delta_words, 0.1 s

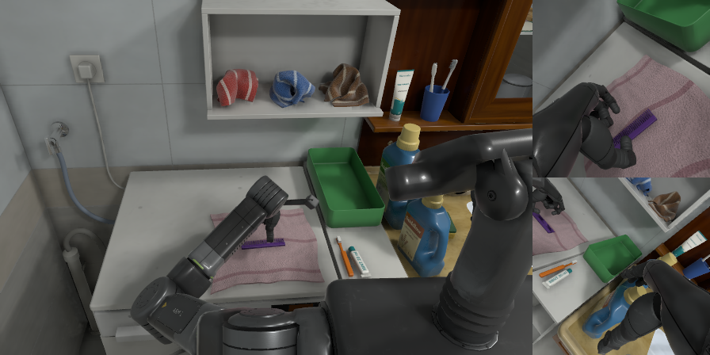R 430 544 678, -7 99 13, -48 -15 87, 96, tips 15 -12 123, 21 106 124, 4 106 125, -13 107 122, -28 104 102. L 33 725 781, 0 100 0, 0 0 -100, 24, tips 17 -20 108, 17 -75 111, 6 -43 77, -10 -40 66, -21 -39 60. Base. Camera 786, 2 58 82, 100 -3 0

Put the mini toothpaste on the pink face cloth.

R right 0t500500500i500500500m500500500r500500500l500500500 L right 0 tipaway 0 open 46t501526516i504473514m499460545r500500499l500500500 B500500500
